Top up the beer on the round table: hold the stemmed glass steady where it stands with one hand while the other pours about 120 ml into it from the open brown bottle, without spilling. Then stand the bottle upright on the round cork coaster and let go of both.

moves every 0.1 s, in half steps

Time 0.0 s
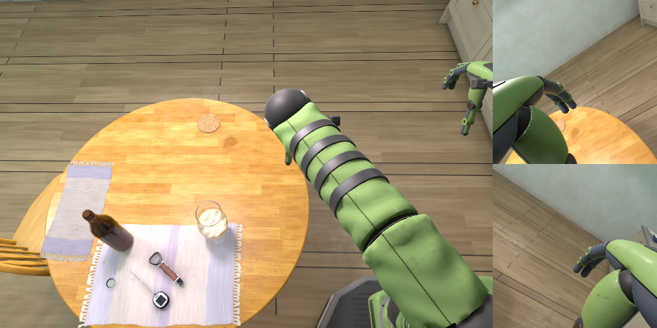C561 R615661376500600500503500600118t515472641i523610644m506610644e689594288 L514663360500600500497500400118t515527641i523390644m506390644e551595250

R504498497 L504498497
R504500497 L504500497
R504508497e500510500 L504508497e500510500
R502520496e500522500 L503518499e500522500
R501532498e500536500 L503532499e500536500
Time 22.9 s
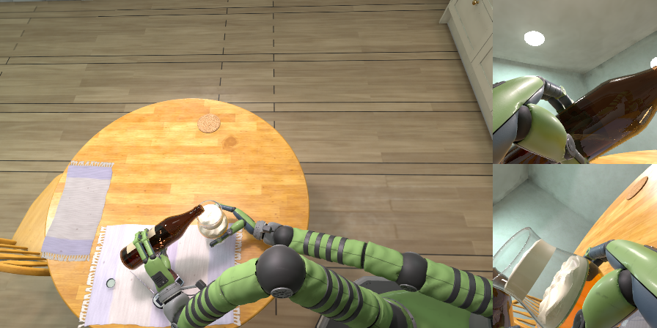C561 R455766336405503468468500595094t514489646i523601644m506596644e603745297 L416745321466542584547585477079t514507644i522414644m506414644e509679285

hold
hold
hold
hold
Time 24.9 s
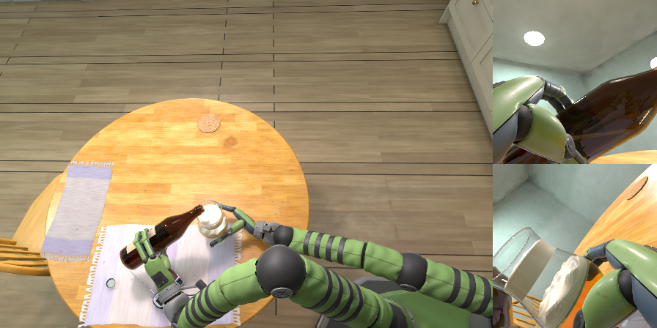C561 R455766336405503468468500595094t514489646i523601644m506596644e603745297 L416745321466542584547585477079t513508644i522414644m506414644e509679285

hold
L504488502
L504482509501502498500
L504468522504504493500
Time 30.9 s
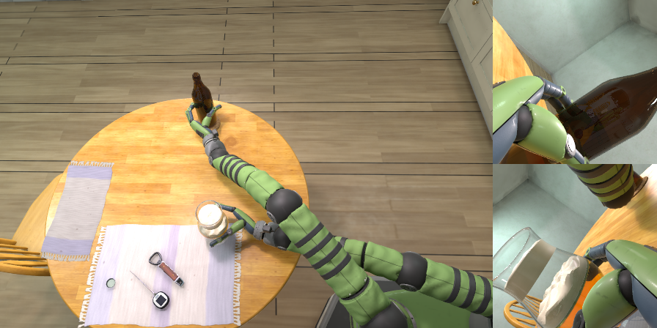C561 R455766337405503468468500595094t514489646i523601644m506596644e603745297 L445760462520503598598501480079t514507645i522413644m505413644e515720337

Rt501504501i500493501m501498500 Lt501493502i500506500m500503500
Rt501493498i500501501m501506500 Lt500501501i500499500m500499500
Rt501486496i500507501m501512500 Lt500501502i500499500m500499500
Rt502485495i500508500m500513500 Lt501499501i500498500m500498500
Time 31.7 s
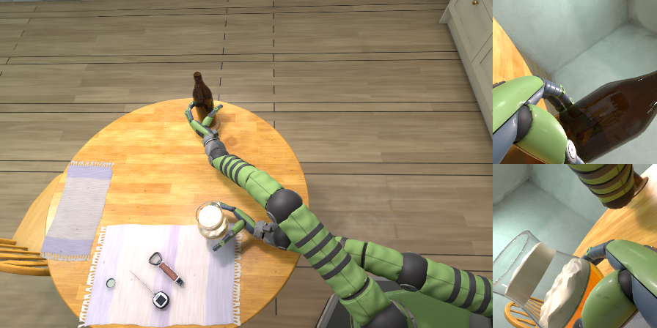C561 R455765336405503468468500595118t516472641i523609644m506609643e603745297 L445759462520503598598501480094t514513645i522404644m505404645e515720337

Rt500502501
Lt500501498
hold
Lt500500499
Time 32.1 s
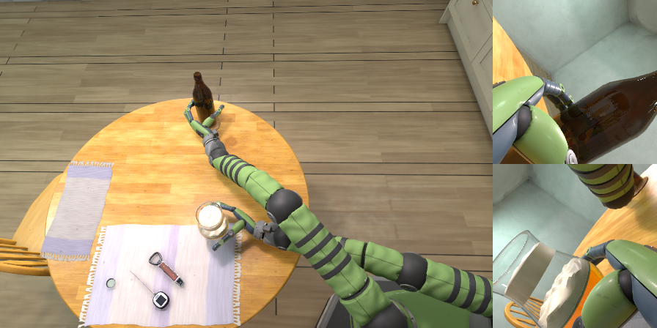C561 R455765336405503468468500595118t516474642i523609644m506609643e603745297 L445759462520503598598501480103t515517644i523399644m506400644e515720337

hold
Rt499498499i500502500m500501500 L502496496t500502500i500499500m500499500
R508496502 L500494491t500506499i500494499m500493500
R517496507 L497490485t501508498i500490500m500490500
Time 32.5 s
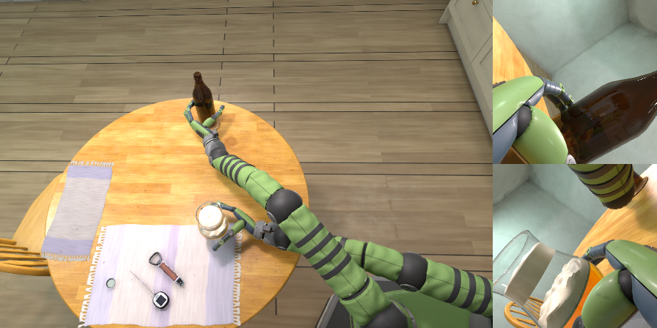C561 R455765337405503468468500595118t515472641i523610644m506610643e603745297 L445759462520503598598501480108t515520643i523398644m506398644e515720337

R532496517 L491478470t501507498
R549494527e514424517 L488464455
R574490535 L487442441
R596486538 L488420430t500501500
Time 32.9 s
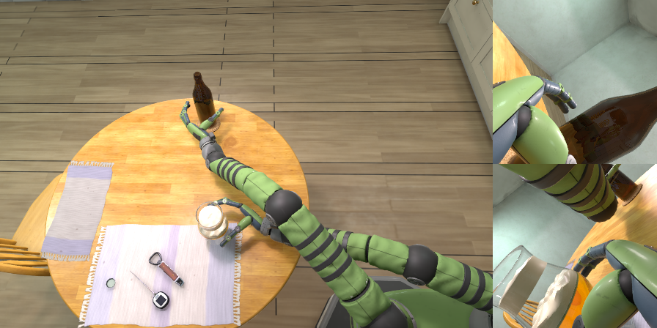C561 R463765341405502468468500595118t515472641i523610644m506610643e605732300 L443755455520503598598501480118t515527641i523389644m506390644e514713333

R608484540 L489402424
R605486536 L488396421
R585488528 L487398423e499418434
R560490519 L489404428e503428436
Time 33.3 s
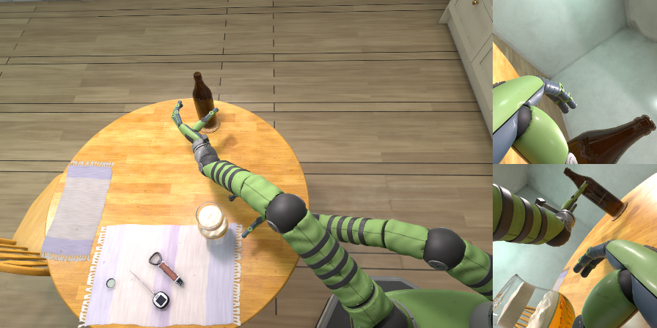C561 R480763347405502469469500595118t515472641i523610644m506610643e613713306 L440738442520503598598501480118t515528641i523389644m506390644e514697322

R534494509 L491422441
L496444457
L499468477
hold
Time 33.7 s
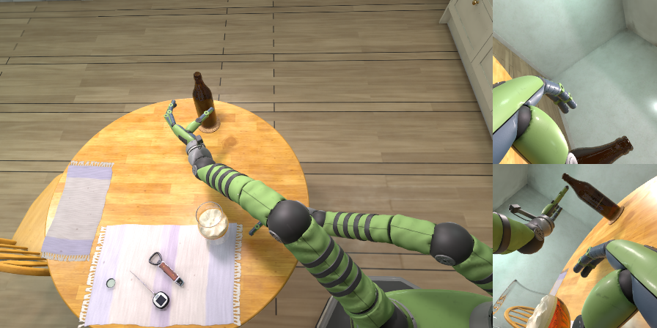C561 R484762348405503468468500595118t515472641i523610644m506610643e616710307 L439727434520503598598501480118t515528641i523389644m506390644e515689315

hold
hold
hold
hold
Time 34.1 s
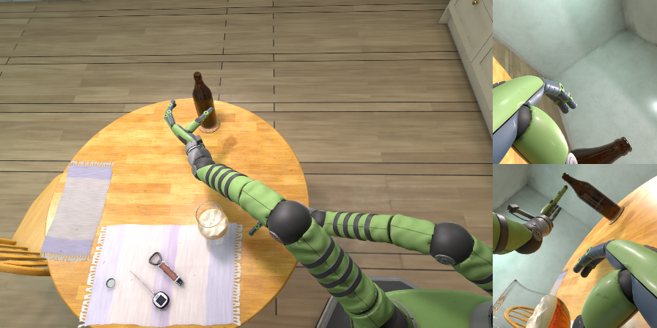C561 R484762348405503468468500595118t515472641i523610644m506610643e616710307 L438727434520503598598501480118t515528641i523389644m506390644e515689315

hold
hold
R501498498
hold
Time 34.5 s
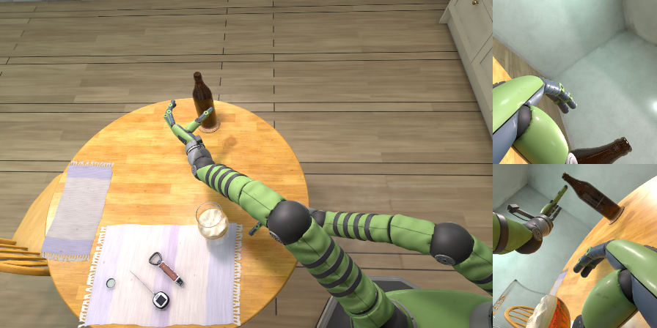C561 R484762348405503468468500595118t515472641i523610644m506610643e616710307 L438727434520503598598501480118t515528641i523389644m506390644e515689315

hold
hold
hold
hold
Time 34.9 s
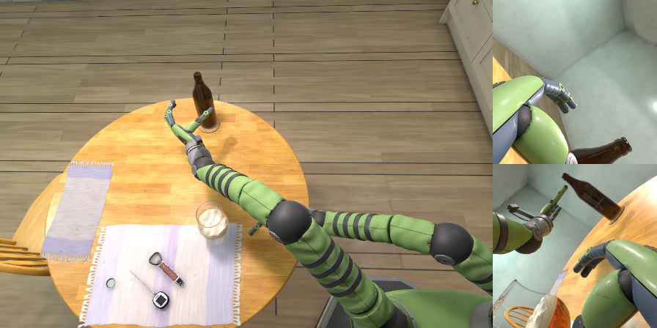C561 R484763348405503468468500595118t515472641i523610644m506610643e615710307 L438727434520503598598501480118t515528641i523389644m506390644e515689315

hold
hold
hold
hold
